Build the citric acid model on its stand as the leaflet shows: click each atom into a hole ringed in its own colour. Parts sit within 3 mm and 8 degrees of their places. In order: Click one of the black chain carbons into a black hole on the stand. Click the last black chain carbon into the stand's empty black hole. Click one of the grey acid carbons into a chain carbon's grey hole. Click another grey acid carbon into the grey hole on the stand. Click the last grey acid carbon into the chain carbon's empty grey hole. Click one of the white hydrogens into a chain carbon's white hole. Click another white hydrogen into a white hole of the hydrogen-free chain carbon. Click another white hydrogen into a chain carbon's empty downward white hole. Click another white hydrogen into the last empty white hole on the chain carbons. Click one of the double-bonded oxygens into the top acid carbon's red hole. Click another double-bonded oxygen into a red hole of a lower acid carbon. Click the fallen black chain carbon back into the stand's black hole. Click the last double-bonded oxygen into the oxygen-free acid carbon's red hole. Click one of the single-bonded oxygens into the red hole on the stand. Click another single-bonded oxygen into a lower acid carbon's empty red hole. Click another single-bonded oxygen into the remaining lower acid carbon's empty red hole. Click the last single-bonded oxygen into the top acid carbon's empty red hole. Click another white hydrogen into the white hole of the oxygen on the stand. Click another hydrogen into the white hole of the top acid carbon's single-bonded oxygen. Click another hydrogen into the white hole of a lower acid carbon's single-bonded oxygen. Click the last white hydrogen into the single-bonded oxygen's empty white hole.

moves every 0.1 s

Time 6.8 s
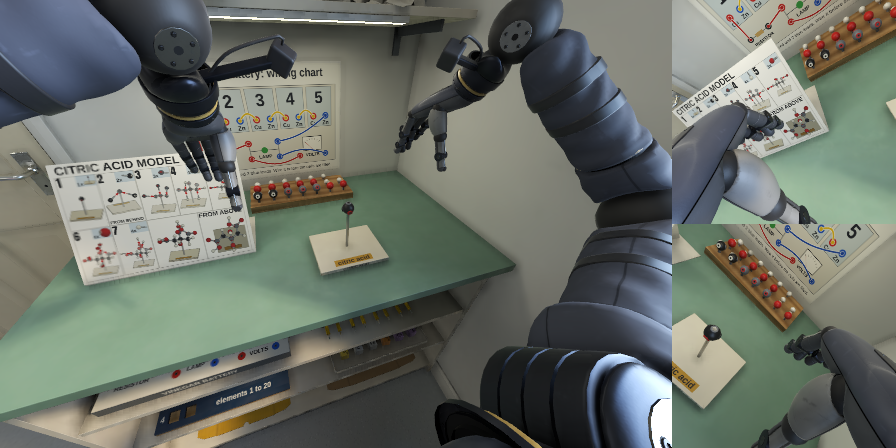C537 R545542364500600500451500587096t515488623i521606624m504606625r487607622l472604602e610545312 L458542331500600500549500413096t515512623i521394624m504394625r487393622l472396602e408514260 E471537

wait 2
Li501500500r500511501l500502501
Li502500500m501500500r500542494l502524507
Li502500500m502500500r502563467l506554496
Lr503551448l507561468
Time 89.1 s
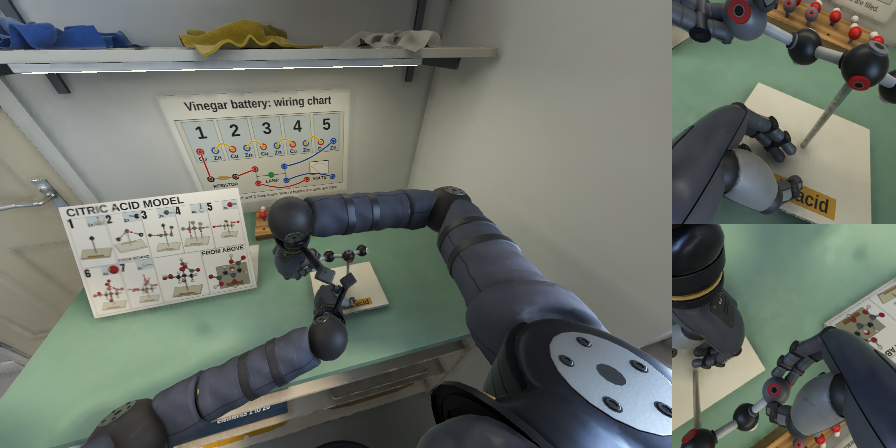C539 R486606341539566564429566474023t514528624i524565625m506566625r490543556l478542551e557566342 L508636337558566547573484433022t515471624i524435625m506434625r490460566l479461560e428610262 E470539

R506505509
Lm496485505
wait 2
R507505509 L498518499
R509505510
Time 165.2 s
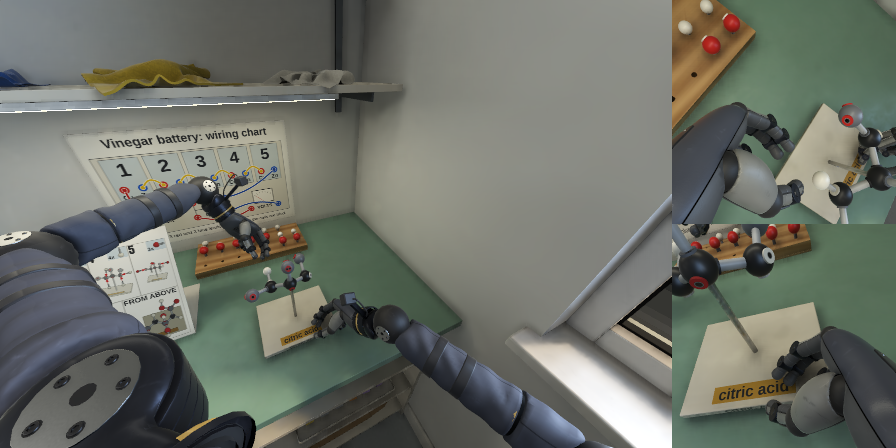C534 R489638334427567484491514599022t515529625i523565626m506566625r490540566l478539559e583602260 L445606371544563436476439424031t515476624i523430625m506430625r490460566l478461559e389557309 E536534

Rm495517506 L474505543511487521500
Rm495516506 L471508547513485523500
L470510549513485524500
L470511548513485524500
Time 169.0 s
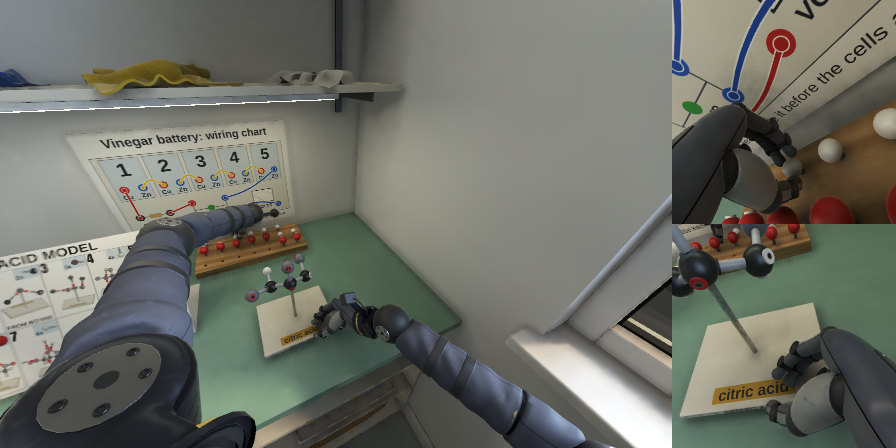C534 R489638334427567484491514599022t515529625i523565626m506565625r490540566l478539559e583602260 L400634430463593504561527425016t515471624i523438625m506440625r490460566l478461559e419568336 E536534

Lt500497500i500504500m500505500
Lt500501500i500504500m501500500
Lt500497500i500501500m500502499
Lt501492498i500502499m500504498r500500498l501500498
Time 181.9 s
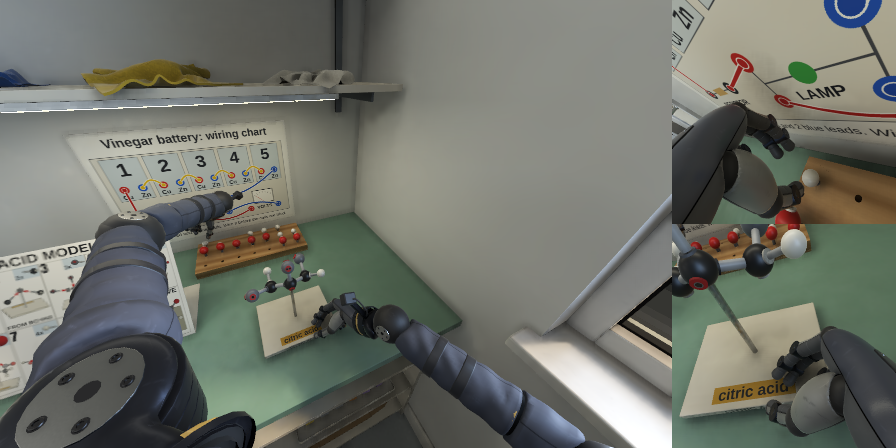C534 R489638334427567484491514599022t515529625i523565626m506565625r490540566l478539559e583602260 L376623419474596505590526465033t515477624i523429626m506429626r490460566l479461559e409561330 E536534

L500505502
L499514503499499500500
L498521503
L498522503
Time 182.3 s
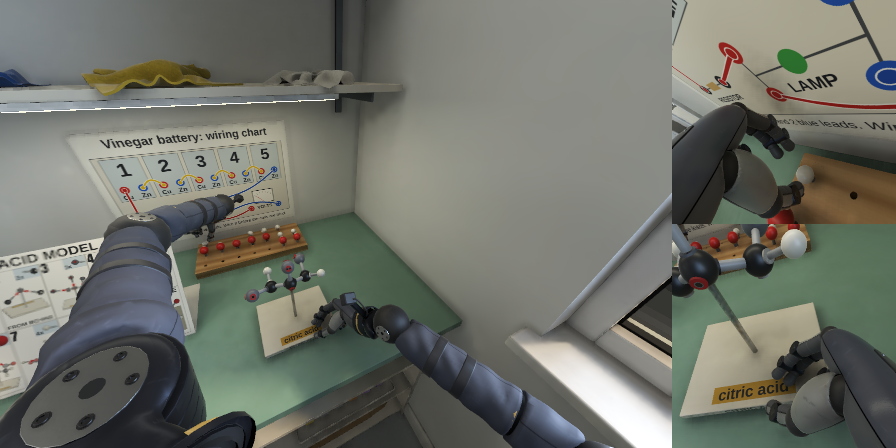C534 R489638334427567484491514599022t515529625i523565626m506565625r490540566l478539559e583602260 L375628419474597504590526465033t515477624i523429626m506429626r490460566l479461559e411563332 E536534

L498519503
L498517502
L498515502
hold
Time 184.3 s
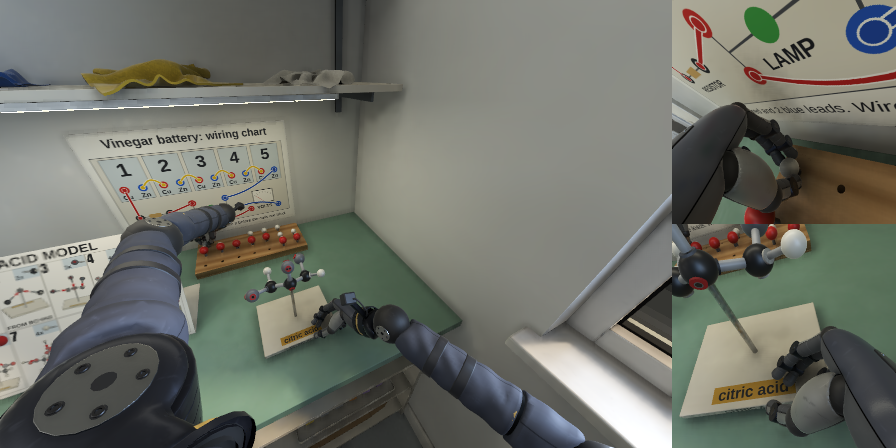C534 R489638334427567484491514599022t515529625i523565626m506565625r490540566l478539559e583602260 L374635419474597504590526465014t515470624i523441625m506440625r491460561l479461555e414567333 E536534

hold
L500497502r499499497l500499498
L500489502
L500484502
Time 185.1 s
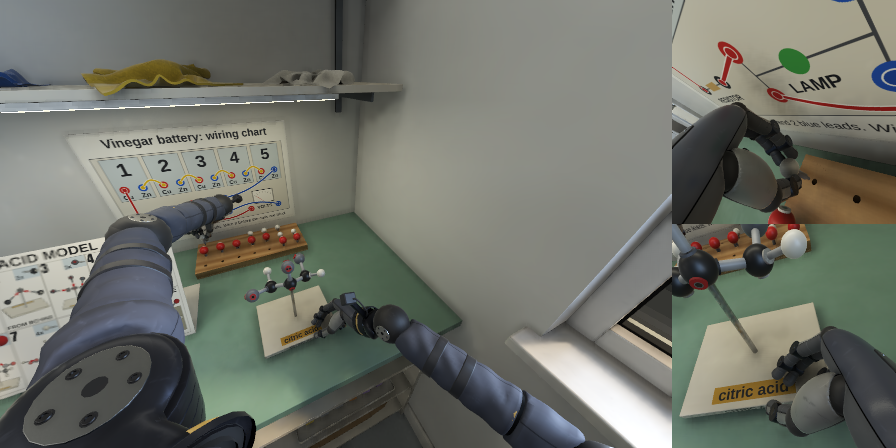C534 R489638334427567484491514599022t515529625i523565626m506565625r490540566l478539559e583602260 L374627419474597504590526465014t515470624i523441625m506440625r490459557l478459552e411563331 E536534

hold
hold
R502515498497500498500 L507497503499501500500
R501506499499500499500 L517491505499503499500
R501498500500500499500 L531484507499506499500
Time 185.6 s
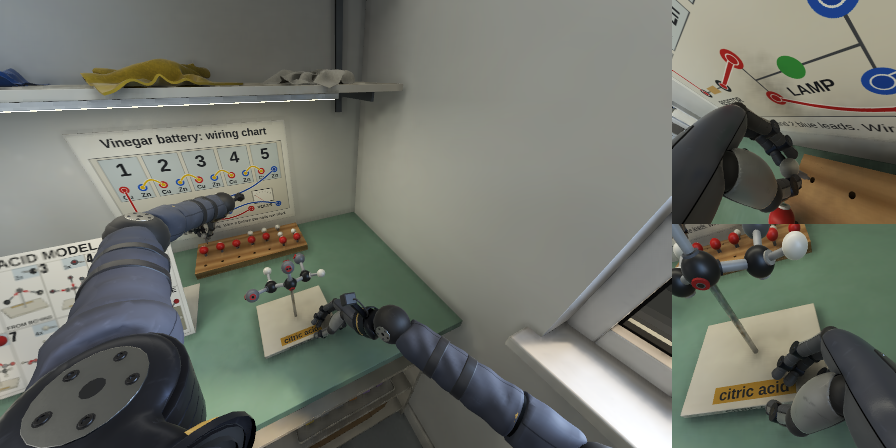C534 R489638333427567484491513599023t515529625i523565626m505567626r490540566l478539559e583602259 L378625420475597504590525463014t515470624i523441625m506440625r490458556l478458551e410562331 E536534

R501492501500499498500t500499500i500501500 L542480509499508498500
R503488500503497495500t500494500i500506500m498518501 L550477510499509498500e501488502
R505486498508494491500m500509499 L555474509499511498500
R510485495512492486500m504492496e512479506 L559472507500512499500
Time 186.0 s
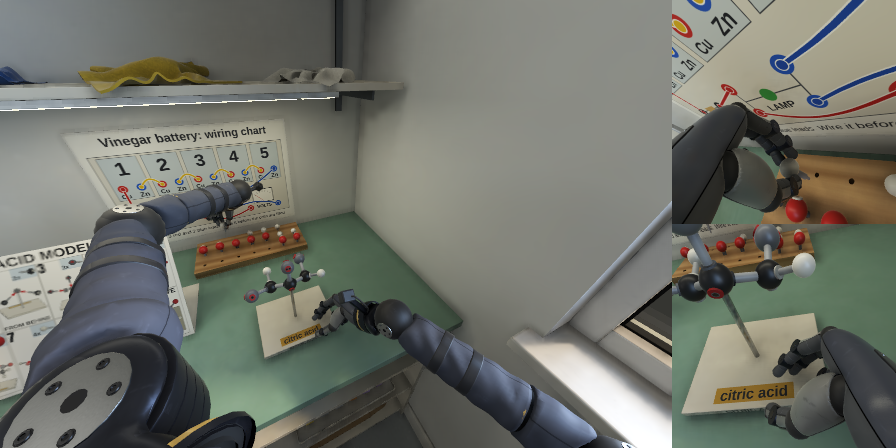C534 R490634332432571485489510599037t515525625i523568626m502585630r490540566l478539559e586599259 L396616422477597506585523453014t515470624i523441625m506440625r490458556l478458551e410557330 E536534

R515484492514491482500m504485496e516474506 L559472506501512499500
R518485491515490479500m503487496 L559472505501512498500
R520488491515490478500m501494498 L559472503501512498500
R521488490515490479500 L558472501501512499500
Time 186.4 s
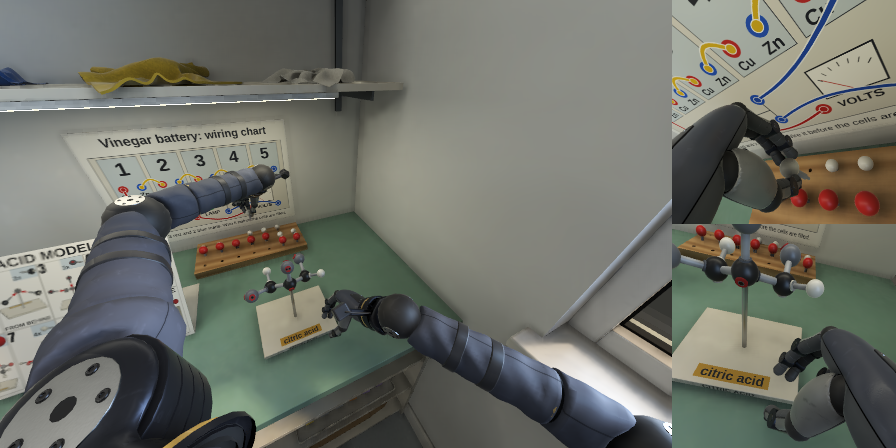C534 R499627329460591496474492596034t515523624i523571626m506572625r490540566l478539559e592588262 L424602425481598511574522437014t515470624i523441625m506440625r490458556l478458551e414554332 E536534

R523489489515490479500 L558472499501512499500
R523490489515490478500 L558471497502513499500e513489507
R523491488515490477500 L558470495503513499500e513486506
R523491488515490478500 L556470493503513499500
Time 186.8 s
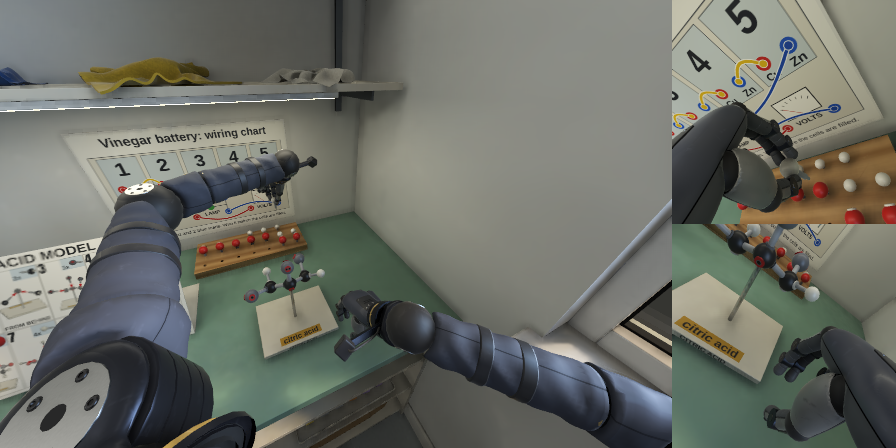C534 R509624326486598512458483589034t514523625i523571626m506571625r490540566l478539559e599578261 L447591425484597517563523426014t515470624i523441625m506440625r490458556l478458551e419550335 E536534

R524491488514491478500 L556471492502513499500
R523493489513492479500e510478497 L557471490503513499500
R520494490512493481500e509480497 L557470489503513499500
R518495492510494484500 L553471488503512499500
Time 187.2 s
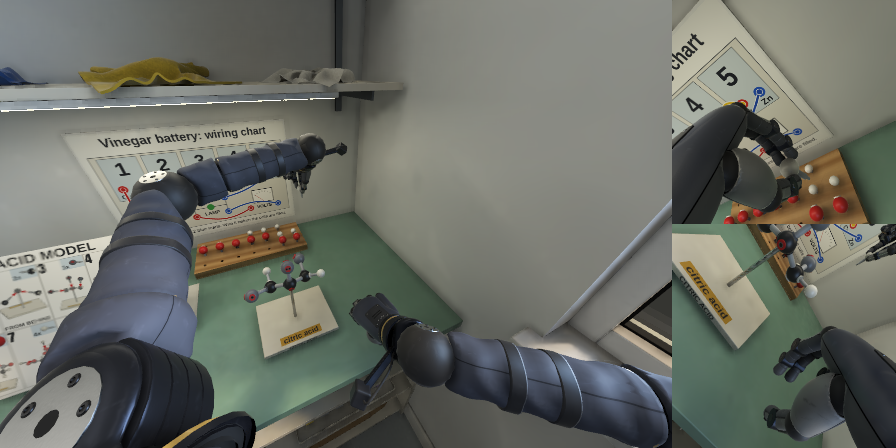C534 R521619321517592535439482577034t514523625i523571626m506571625r490540566l478539559e604569259 L474576421490597524546526415014t515470624i523441625m506440625r490458556l478458551e427545338 E536534

R514496493507495487500 L549473487503511499500
R511497494506496490500 L543477487503510500500
R508498496504497492500 L536480488503509500500e514491503
R504499498502498496500 L527485491502507499500e509492501
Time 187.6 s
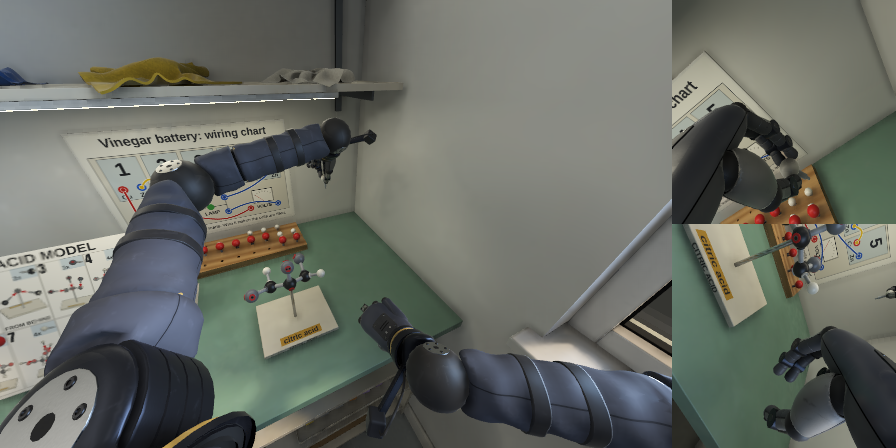C534 R526618319528585545433484572034t514523625i523571626m506571625r490540566l478539559e606566258 L492566416494595529534529411014t515470624i523441625m506440625r490458556l478458551e434541340 E536534

R501499499 L520489493501505499500i500505499r500499499e508493501
L512494495501503500500
hold
hold
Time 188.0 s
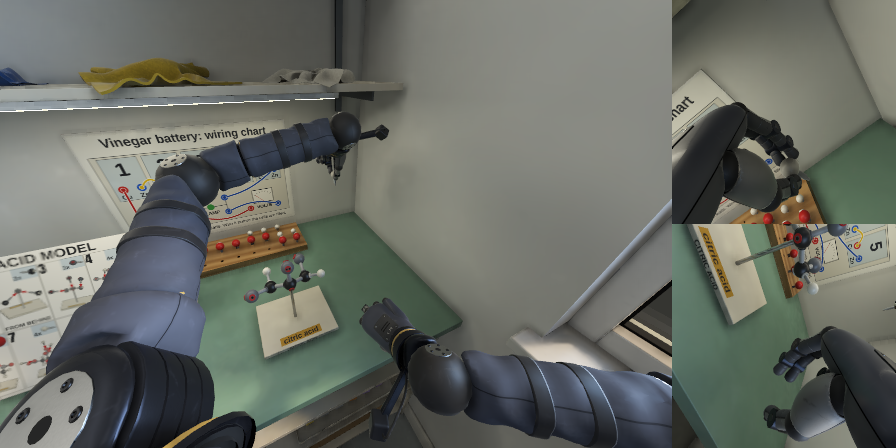C534 R527617319530584546431485571034t514523625i523571626m506571625r490540566l478539559e606565257 L500562414496595532528531409014t515470624i524441626m506440625r490457556l478458551e436539341 E536534

hold
hold
hold
L500499499
L500498498
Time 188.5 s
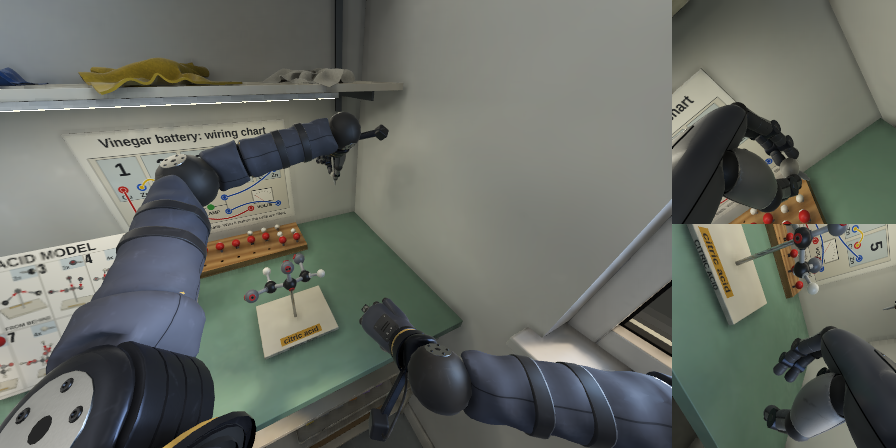C534 R527617319529584546431485571034t514523625i523571626m506571625r490540566l478539559e606565257 L500562414496595531528531409014t515470624i524441626m506440625r490457556l478458551e436539341 E536534

L500498498
hold
hold
hold
B500500504
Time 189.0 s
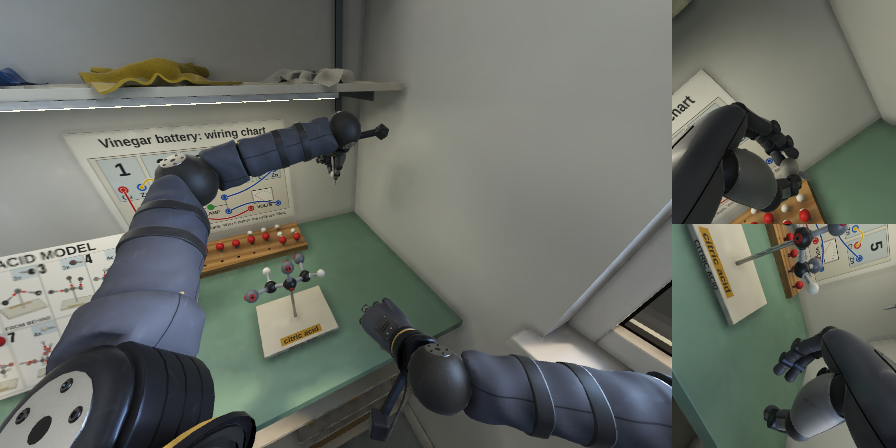C534 R527617319529584546431485571034t514523625i523571626m506571625r490540566l478539559e606565257 L500562413496595531528531409014t515470624i524441626m506440625r490457556l478458551e436539341 E536534

B500500510
B500500517
B500500524
R499500500 L498500500 B500500531
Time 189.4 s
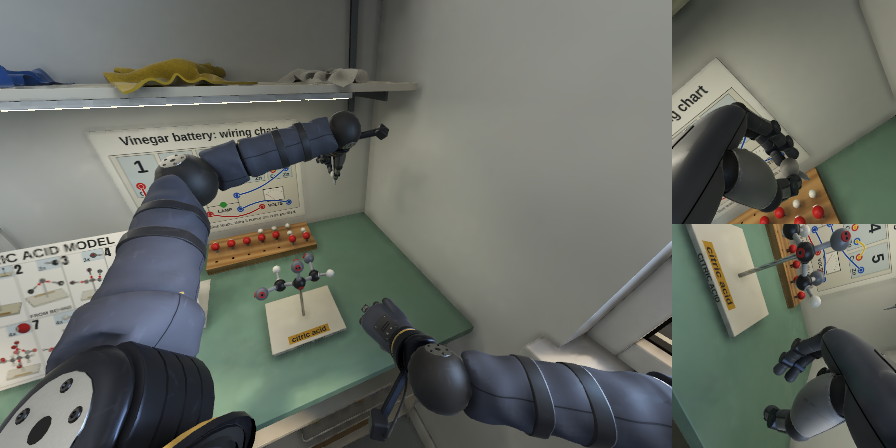C534 R527617319529584546431485571034t514523625i523571626m506571625r490540566l478539559e607565256 L500562413496595531528531409014t515470624i524441626m506440625r490457556l478458551e438539341 E536534

R499500500 B500500537
L498500499 B500500543
R499500500 B500500549
B500500555
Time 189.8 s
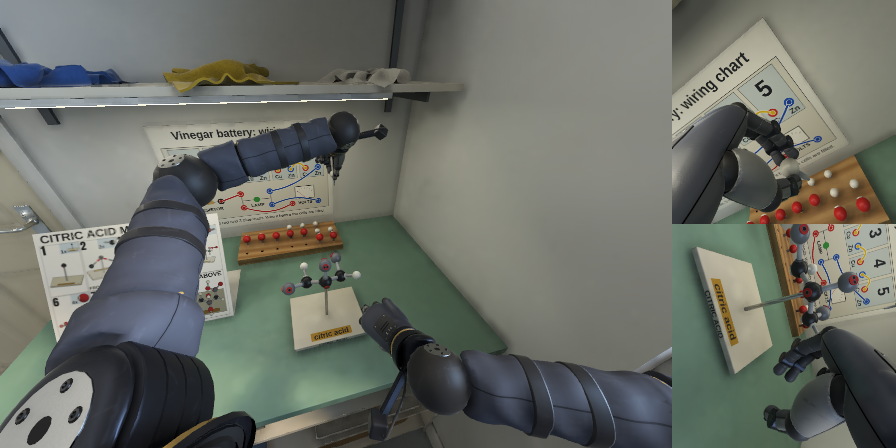C534 R527617319529584546431485571034t514523625i523571626m506571625r490540566l478539559e607565255 L499562413496595531528531409014t515470624i524441626m506440625r490457556l478458551e438539342 E536534

B500500560
L499500500 B500500565
B500500569
B500500572
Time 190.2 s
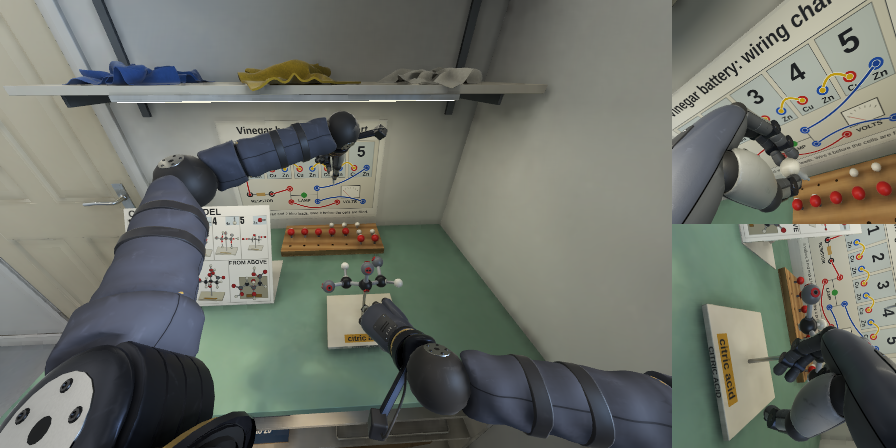C534 R527617319529584546431485571034t514523625i523571626m506571625r490540566l478539559e607565254 L499562413496595531528531409014t515470624i524441626m506440625r490457556l478458551e439539342 E536534

B500500576
R499500500 B500500579
L499499499 B500500581
B500500583
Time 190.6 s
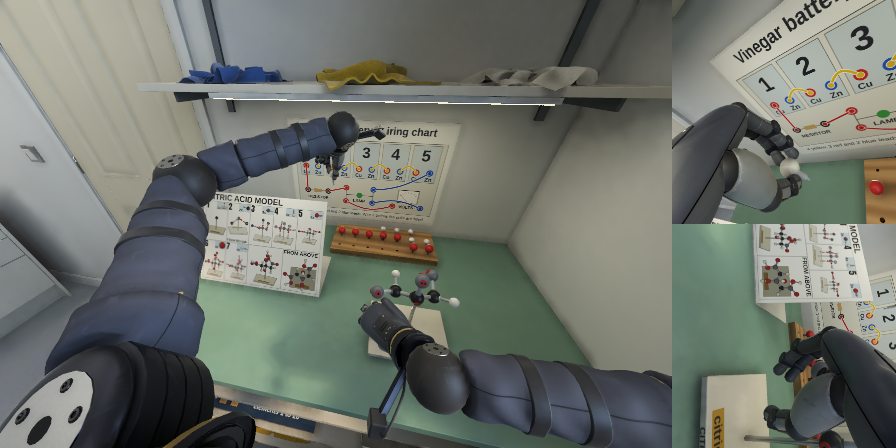C534 R527618319529584546431485571034t514523625i523571626m506571625r490540566l478539559e607565254 L499562413496595531528531409014t515470624i524441626m506440625r490457556l478458551e439539342 E536534

B500500584
B500500585
B500500585
B500500585
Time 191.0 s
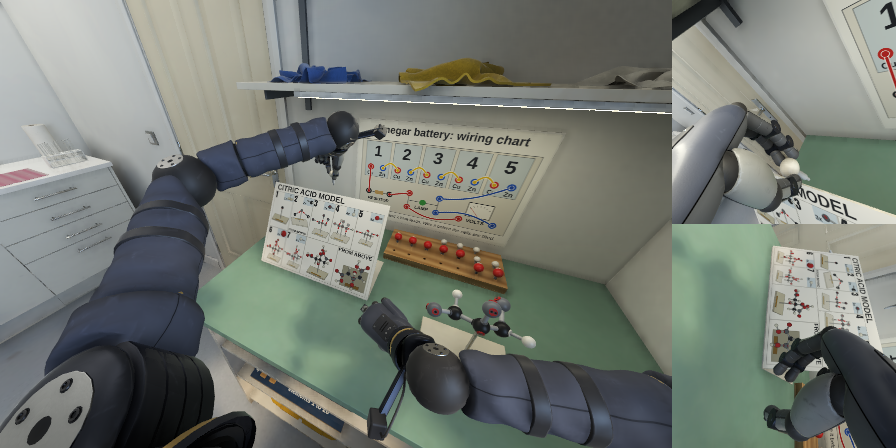C534 R527618319529584546431485571034t514523625i523571626m506571625r490540566l478539559e607565254 L499562413496595531528531409014t515470624i524441626m506440625r490457556l478458551e439539342 E536534

B500500583
B500500581
B500500579
B500500576
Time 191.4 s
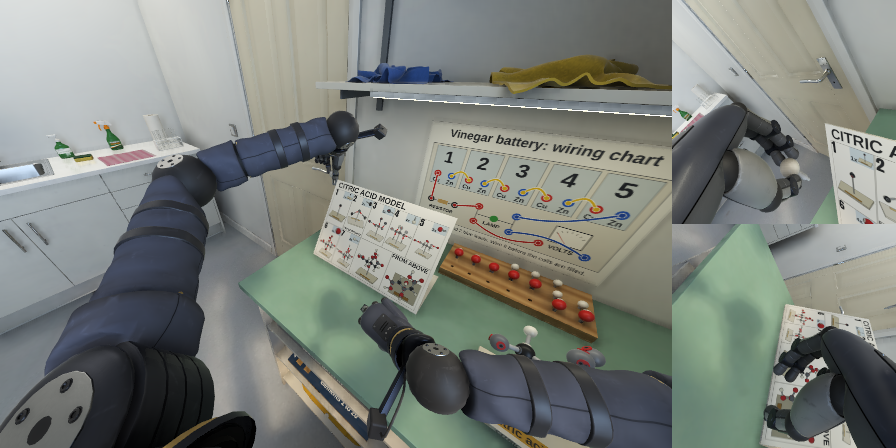C534 R527618319530584546431485571034t514523625i523571626m506571625r490540566l478539559e606565258 L499562413497595531528531409014t515470624i524441626m506440625r490457556l478458551e435539340 E536534

B500500573
B500500569
Lt502491498i498505498 B500500565
L501500500 B500500559
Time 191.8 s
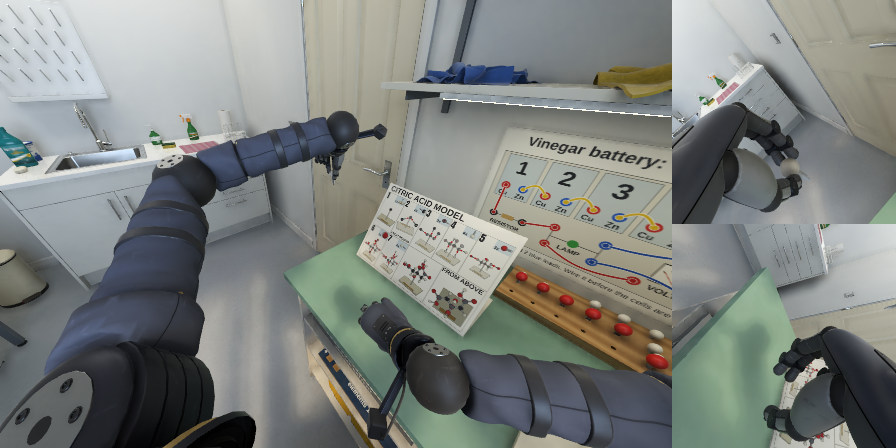C534 R527618319530584546431485571034t514523625i523571626m506571625r490540566l478539559e607565255 L499562413497595531528531409014t515470624i524441625m506440625r490457556l478458551e438539341 E536534

R501499499 B500500554
B500500549
L501499499 B500500543
L501499499 B500500537
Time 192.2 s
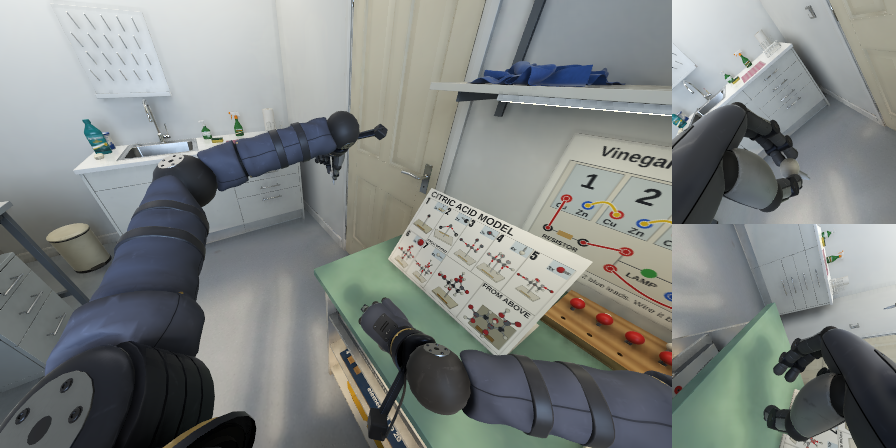C534 R527617319530584546431485571034t514523625i523571626m506571625r490540566l478539559e607565256 L499562413497595531528531409014t516470624i523441625m506440625r490457556l478458551e437539341 E536534

B500500530
R501500499 B500500524
L502500500 B500500516
L503500499 B500500510
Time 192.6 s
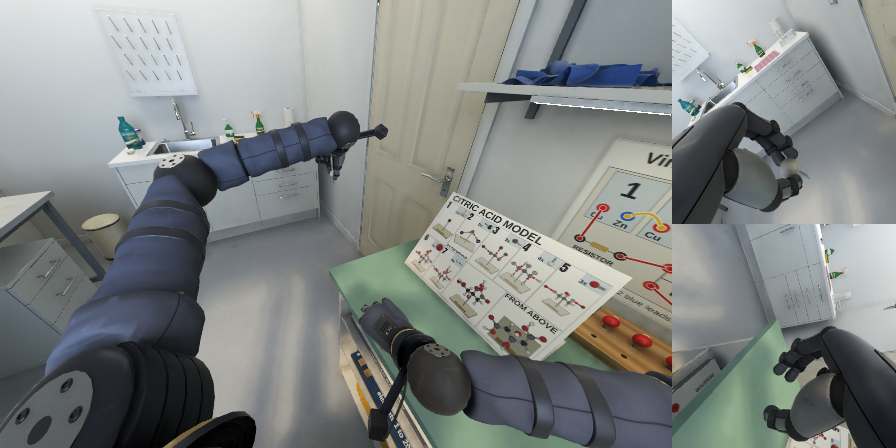C534 R527617319530584546431485571034t514523625i523571626m506571625r490540566l478539559e607565257 L499562413497595531528531409014t516470624i523441625m506440625r490457556l478458551e436539341 E536534

R501500500 L502500499
hold
hold
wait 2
E491501
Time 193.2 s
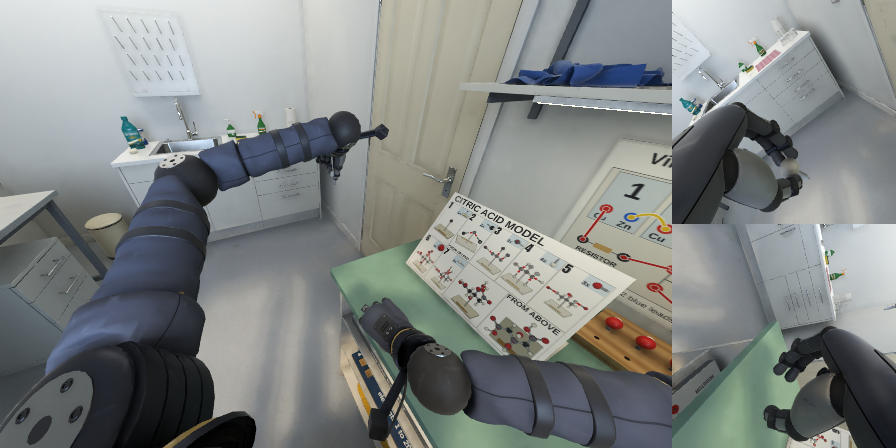C534 R527617319529584546431485571034t514523625i523571626m506571625r490540566l478539559e606565258 L500562413496595531528531409014t516470624i523441625m506440625r490457556l478458551e436539341 E536534

E469502
E439504
E407505
E379507
